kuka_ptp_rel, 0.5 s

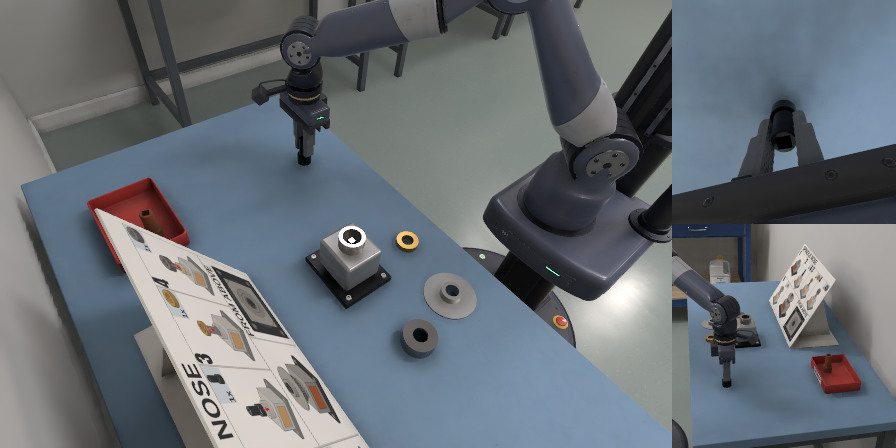R joints 47 48 63 0 69 -45, 436 -406 43, 0 0 -100, -4 -100 0, 21. Torso joints 443. Camera 837 156 612, -43 -48 -76, -78 62 6

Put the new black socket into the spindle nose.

PTP_REL {A1 -1.05, A2 -4.84, A3 -4.35, A4 -0.03, A5 9.33, A6 -0.36}
GRIP(12.4)
